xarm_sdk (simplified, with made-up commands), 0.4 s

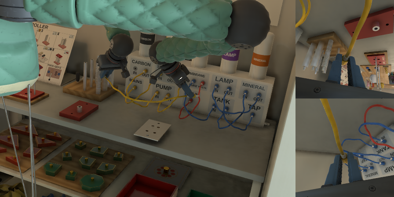R 738 -156 1029, 61 -19 -77, 29 96 -1, 13. L 524 145 1028, 2 64 -77, -100 4 1, 13. Base. Camera -172 -1197 1535, 53 77 -37, 84 -53 9
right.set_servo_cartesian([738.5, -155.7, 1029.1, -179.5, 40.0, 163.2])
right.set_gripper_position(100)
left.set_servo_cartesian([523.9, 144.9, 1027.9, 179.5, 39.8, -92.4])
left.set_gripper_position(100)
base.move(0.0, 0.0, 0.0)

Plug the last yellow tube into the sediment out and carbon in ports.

right.set_servo_cartesian([767.6, -77.3, 1030.3, -180.0, 40.1, 179.8])
right.set_gripper_position(4)
left.set_servo_cartesian([580.7, 183.3, 1029.5, 180.1, 40.1, -109.2])
left.set_gripper_position(0)
base.move(0.0, 0.1, 0.0)
